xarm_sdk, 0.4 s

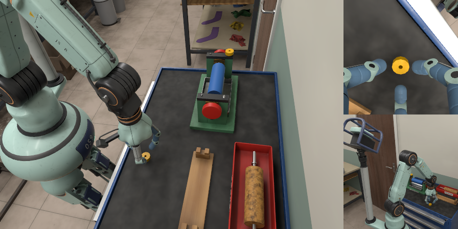R 367 -147 1004, 1 0 -100, -11 99 0, 39, tips 0 -31 146, 22 13 146, -23 13 146. Base. Camera 542 -523 1572, -13 67 -74, 99 6 -12
arm.set_servo_cartesian([367.2, -146.9, 1004.0, 179.9, 0.3, -173.5])
arm.set_gripper_position(234)
arm.move_thumb(0.0, -30.5, 145.8)
arm.move_index(22.5, 13.0, 145.6)
arm.move_middle(-22.8, 13.0, 145.8)
base.move(0.0, 0.0, 0.0)

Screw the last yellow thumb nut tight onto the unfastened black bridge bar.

arm.set_servo_cartesian([366.3, -146.5, 1001.1, 180.1, 0.2, -173.4])
arm.set_gripper_position(191)
arm.move_thumb(0.0, -28.0, 146.0)
arm.move_index(21.5, 12.0, 145.8)
arm.move_middle(-21.8, 12.8, 146.0)
base.move(-0.1, -0.1, 0.0)
